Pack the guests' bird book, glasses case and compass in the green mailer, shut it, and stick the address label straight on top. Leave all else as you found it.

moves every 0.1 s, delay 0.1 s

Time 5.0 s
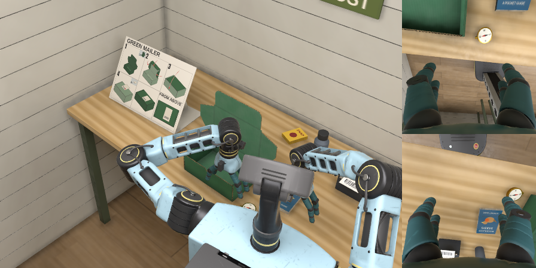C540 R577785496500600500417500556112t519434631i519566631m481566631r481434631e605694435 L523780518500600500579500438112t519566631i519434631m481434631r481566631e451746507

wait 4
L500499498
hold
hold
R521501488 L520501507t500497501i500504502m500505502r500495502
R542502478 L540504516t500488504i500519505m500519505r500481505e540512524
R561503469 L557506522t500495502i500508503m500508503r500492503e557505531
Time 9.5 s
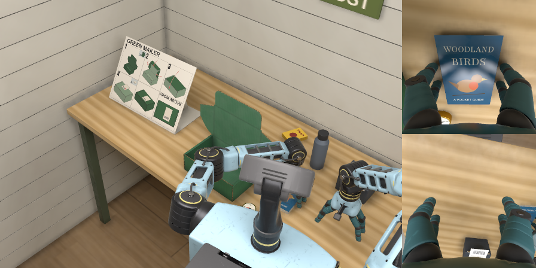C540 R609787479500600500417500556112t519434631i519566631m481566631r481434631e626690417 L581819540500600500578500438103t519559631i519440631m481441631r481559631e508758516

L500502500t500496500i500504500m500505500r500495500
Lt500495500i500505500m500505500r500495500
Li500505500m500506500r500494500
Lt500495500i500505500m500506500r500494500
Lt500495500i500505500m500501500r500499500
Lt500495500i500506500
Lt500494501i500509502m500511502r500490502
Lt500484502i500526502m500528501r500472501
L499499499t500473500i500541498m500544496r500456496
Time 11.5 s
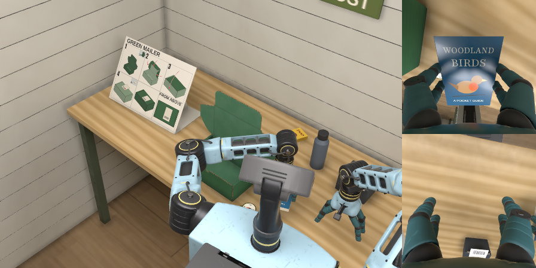C540 R609787479500600500417500556112t519434631i519566631m481566631r481434631e626690417 L566794521501600501596499474088t519551631i519447631m481447631r481552631e488751520

L446483510498460501500
L449492535498462501500
L453498550499466501500
L456502557499468501500
L458504560500470501500
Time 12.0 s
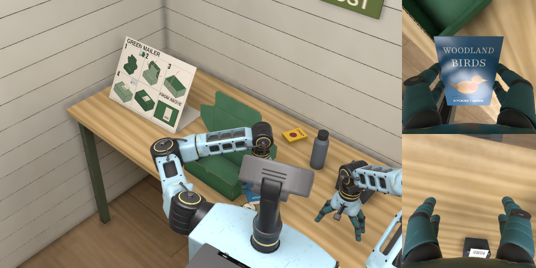C540 R609787479500600500417500556112t519434631i519566631m481566631r481434631e626690417 L548789526501600500598499520088t519551631i519447631m481447631r481552631e473749517

L458504561500470501500
L458504561501470501500
L458504561501470501500
L460504558501472500500
L471502542501479500500
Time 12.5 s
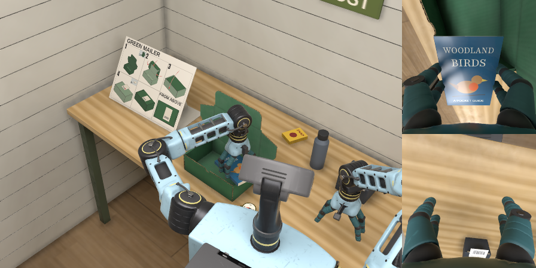C540 R609787480500600500417500556112t519434631i519566631m481566631r481434631e626690417 L530791554500600499579501562088t519551631i519447631m481447631r481552631e465748515

hold
L494499508
hold
hold
hold
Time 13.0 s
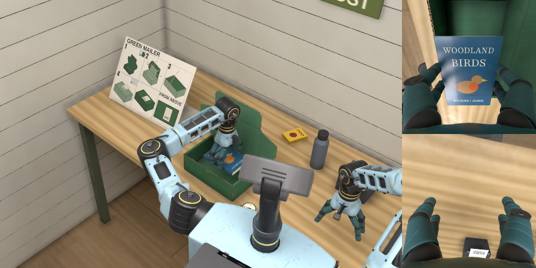C540 R609787479500600500417500556112t519434631i519566631m481566631r481434631e626690417 L524792562500600500569500572088t519551631i519447631m481447631r481552631e465747515

L504511504501500501500
L507524508
L508538507501500500500
L505546504
L502550501
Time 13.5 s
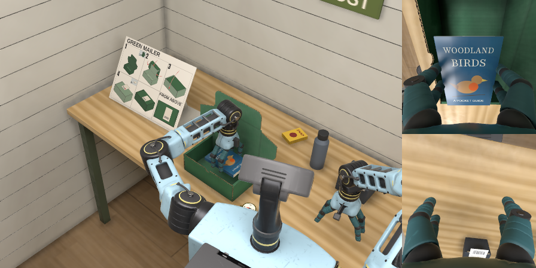C540 R609787480500600500417500556112t519434631i519566631m481566631r481434631e626690417 L526798564499600500569500572088t519551631i519447631m481447631r481552631e467749515

L500549499
L500541498
L500530498
L501517498
hold
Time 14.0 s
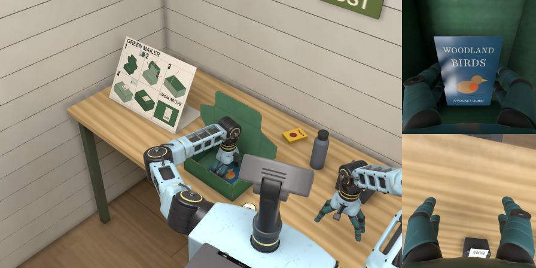C540 R609787480500600500417500556112t519434631i519566631m481566631r481434631e626690417 L526817565500600500569500572088t519551631i519447631m481447631r481552631e468756515

hold
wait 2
Lt500485501i500523501m500524500r500476500
Lt500501500i500501500m500501500r500501500
Lt500502500i500498500m500498500r500502500
Lt500504500i500496500m500496500r500504500
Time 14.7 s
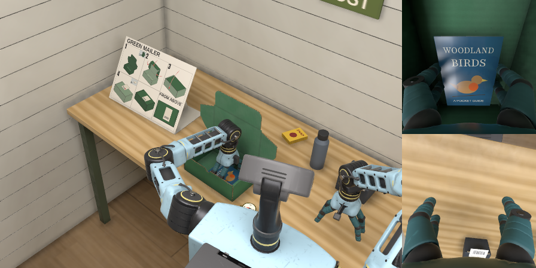C540 R609787480500600500417500556112t519434631i519566631m481566631r481434631e626690417 L526818565500600500569500572092t519554631i519446631m481446631r481554631e469756515

Lt500507500i500493500m500493500r500506500
Lt500507500i500492500m500493500r500507500
L500500499t500504500i500492500m500494500r500506500
Lm500496500r500502500
hold
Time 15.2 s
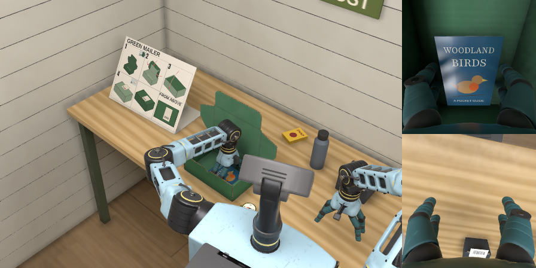C540 R609787479500600500417500556112t519434631i519566631m481566631r481434631e626690417 L526818565500600501569500572108t519561631i519437631m481438631r481561631e468756515

Lr500499500
L499495498t500498501i500501501m500503501r500497501
L499487498t500493502i500509503m500511503r500490503
L500470499t500488502i500517503m500518503r500483503
L500451499t500486502i500522504m500522503r500479503
L500437498t500493500i500512501m500512501r500488501
L497429496500501500500t500510498i500490496m500488497r500513497
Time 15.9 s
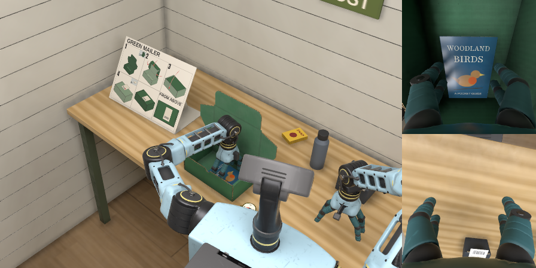C540 R609787480500600500417500556112t519434631i519566631m481566631r481434631e626690417 L526808565500600501569499572079t519548633i519453635m481455634r481544634e467752515

L489431488500502501500
L476439478500504501500
L464450466499506501500t500504499
L456459458499508500500
L456462452499510500500i500499500
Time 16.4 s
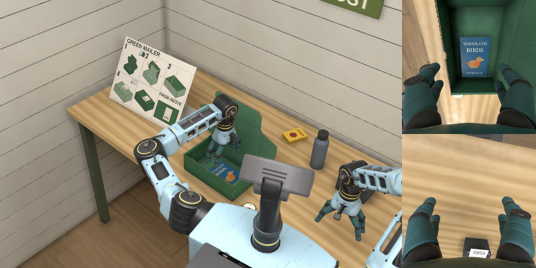C540 R609787480500600500417500556112t519434631i519566631m481566631r481434631e626690417 L519784558500600502572499569103t519560631i519441631m481441631r481559631e456744511

L463461448499511500500
L477455447499511501500
L493450448498511501500
L511451450498511501500
Re500501501 L528456452498512501500e517490514
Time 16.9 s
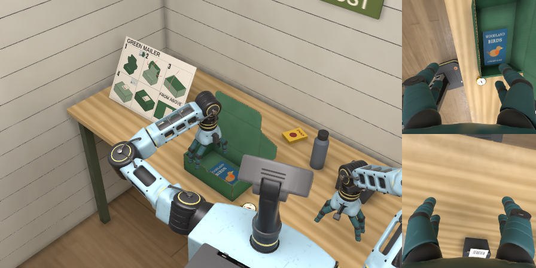C540 R609787479500600500417500556112t519434631i519566631m481566631r481434631e626690417 L508767539500600502581498558104t519560631i519440631m481440631r481560631e445739503

L540476459498513501500e525490520
L547504468499513501500e527495521
L548531479499512500500e526504519
L546550488499511500500e524511516
L543559494499510499500
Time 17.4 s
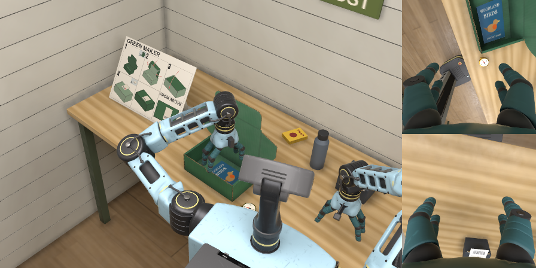C540 R609787479500600500417500556112t519434631i519566631m481566631r481434631e626690417 L523765525499600502590500544104t519560631i519440631m481440631r481560631e455738510

L541563496499510499500
L540565497500510499500
L540565497500510499500
L533555497501508499500
L521535497
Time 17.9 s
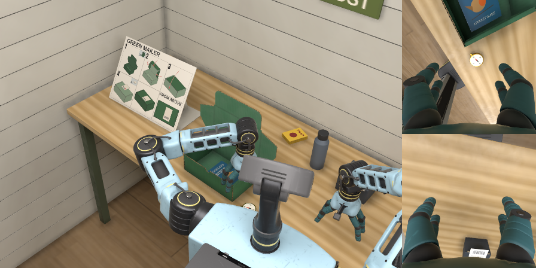C540 R609787479500600500417500556112t519434631i519566631m481566631r481434631e626690417 L539790524499600500595501531104t519560631i519440631m481440631r481560631e466746515

hold
L503505498
hold
hold
hold
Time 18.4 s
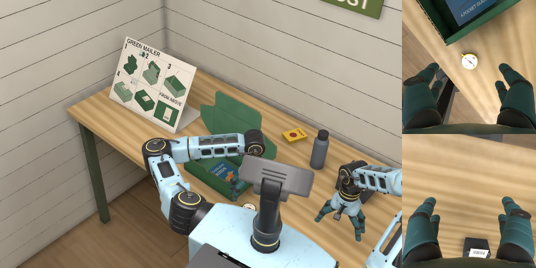C540 R609787479500600500417500556112t519434631i519566631m481566631r481434631e626690417 L543796524500600501596500528104t519560631i519440631m481440631r481560631e467748516

hold
L502520498499500500500t500488500i500512500m500512500r500488500
L503541496
L503554496t500488500i500512500m500512500r500488500
L502553496t500488500i500511500m500512500r500488500
L501542497t500488500i500512500m500512500r500488500
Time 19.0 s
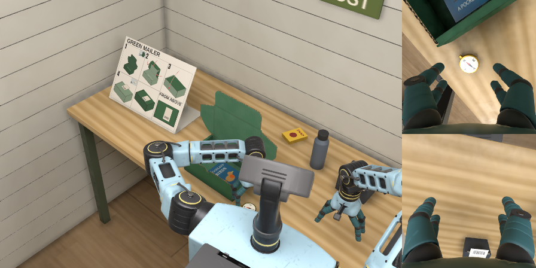C540 R609787479500600500417500556112t519434631i519566631m481566631r481434631e626690417 L544808523500600500596501528080t519547631i519451631m481452631r481548631e468752515

L500531498t500495500i500506500m500505500r500495500
L499518498t500493500i500511500m500511500r500489500
Lt500497500i500504500m500504500r500496500
Lt500491499i500512499m500512499r500488499
Lt500499500i500501500m500501500r500499500
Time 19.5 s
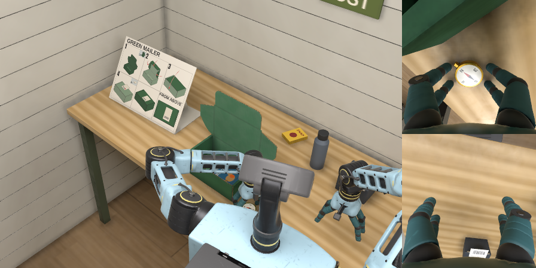C540 R609787479500600500417500556112t519434631i519566631m481566631r481434631e626690417 L544818523500600500596500528056t519536631i519464631m481464631r481536631e469755515

Lt500501500m500499500r500501500
hold
hold
L500500499500486500500
L500500499500471500500e502498501
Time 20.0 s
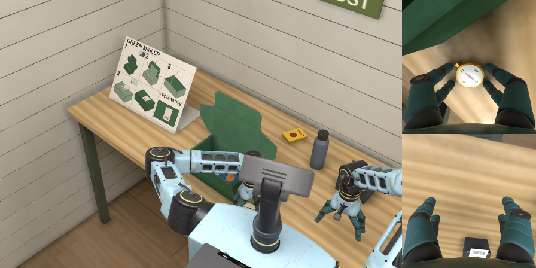C540 R609787479500600500417500556112t519434631i519566631m481566631r481434631e626690417 L544818523500600500596500528055t519535631i519465631m481465631r481535631e468755515

L500500499500459500500
L501500500500457500500
L500501499500468500500
hold
Li500499500
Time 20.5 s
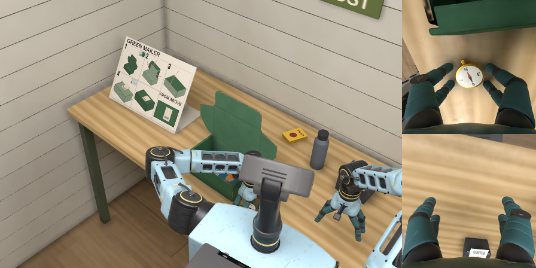C540 R609787479500600500417500556112t519434631i519566631m481566631r481434631e626690417 L544818523500600500572500570055t519536631i519465631m481464631r481536631e469755515

L500500499
hold
Li500498500
L501501499t500495500i500505500m500505500r500495500
L502501500
Lt500495500
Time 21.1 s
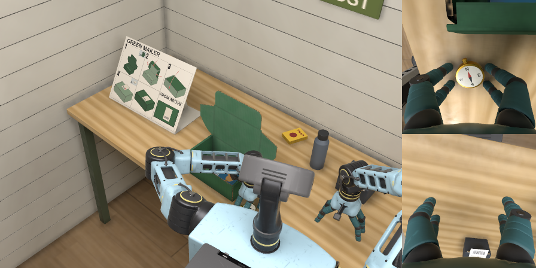C540 R609787479500600500417500556112t519434631i519566631m481566631r481434631e626690417 L544818523500600500569500572051t519533631i519466631m481467631r481534631e469755515

L502502500t500495500i500505500m500505500r500495500
Lt500495500i500505500m500505500r500495500
Lt500495500i500505500m500505500r500495500
Lt500495500i500505500m500505500r500495500
Lt500495500i500505500m500505500r500495500
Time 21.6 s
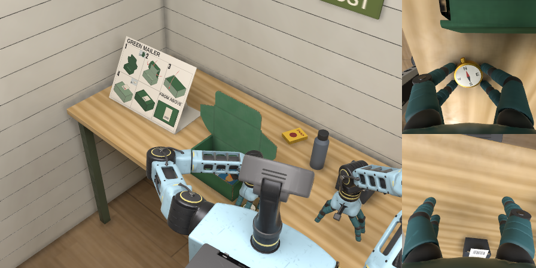C540 R609787479500600500417500556112t519434631i519566631m481566631r481434631e626690417 L545818523500600500569500572041t519527631i519470631m481471631r481529631e469755515

L500499499t500500499i500502500m500505500r500495500
L499494499t500501500i500501500m500505500r500495500
L499483499m500501500r500495500
L500467499m500499500r500495500
L499453500r500494500
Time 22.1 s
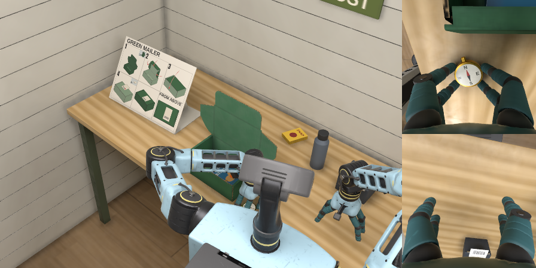C540 R609787480500600500417500556112t519434631i519566631m481566631r481434631e626690417 L545814523500600500569500572041t519528631i519470631m481474632r481523631e469754515

L497442504r500494500
L490441513500500500500r500495500
L481446526r500494500
L472459538r500494500
L465474548r500494500
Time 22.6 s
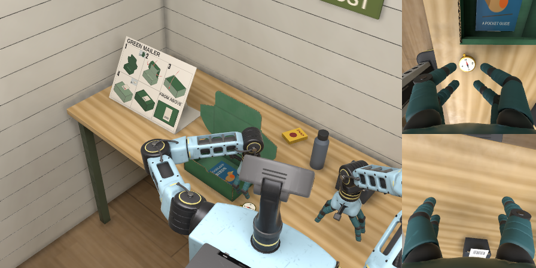C540 R609787479500600500417500556112t519434631i519566631m481566631r481434631e626690417 L540793530501600500569499572041t519527631i519471631m481473632r481515631e465747515

L461486553r500494500
L459495556r500494500
L458500557r500494500
L458502557r500494500
L458503556t500490497i500516496m500516495r500487493
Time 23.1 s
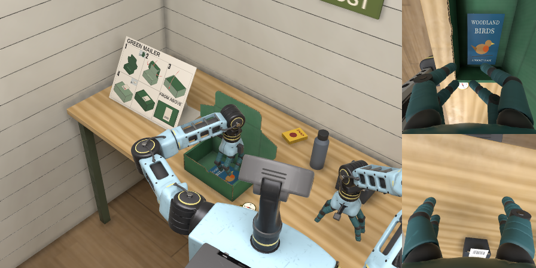C540 R609787480500600500417500556112t519434631i519566631m481566631r481434631e626690417 L525790553501600499569500572041t519527631i519471631m481473632r481506631e460745513

L459503556t500495500i500505500m500506500r500498500
L459503557t500496500i500505500m500505500
L459503557t500498501i500502501m500501501
L465503547t500496500i500504500m500503500
L477501529t500496500i500505500m500504500
